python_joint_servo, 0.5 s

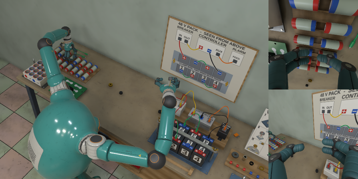R joints 102 79 -49 100 -65 37 -99, 594 -101 410, 54 81 -24, 83 -55 -1, 42, tips 0 -30 130, 12 29 130, -12 29 131. L joints 42 120 -62 68 -35 77 -12, 303 675 80, 2 -24 -97, 86 50 -10, 17, tips 0 18 129, 12 -17 130, -12 -17 130. Torso joints 425. Base. Camera -248 -1008 1603, 39 56 -73, 85 -52 5
right.servo_j([1.788, 1.375, -0.850, 1.747, -1.128, 0.652, -1.731])
right.gripper.move(0.042)
right.move_thumb(0.000, -0.030, 0.130)
right.move_index(0.012, 0.029, 0.130)
right.move_middle(-0.012, 0.029, 0.131)
left.servo_j([0.732, 2.092, -1.082, 1.195, -0.605, 1.344, -0.206])
left.gripper.move(0.017)
left.move_thumb(0.000, 0.018, 0.129)
left.move_index(0.012, -0.017, 0.130)
left.move_middle(-0.012, -0.017, 0.130)
torso.move(0.425)
base.move(0.000, 0.000, 0.000)

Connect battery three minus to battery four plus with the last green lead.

left.servo_j([0.732, 2.092, -1.083, 1.196, -0.604, 1.344, -0.207])
left.gripper.move(0.018)
left.move_index(0.012, -0.017, 0.131)
left.move_middle(-0.012, -0.017, 0.131)
base.move(0.023, 0.068, -0.036)
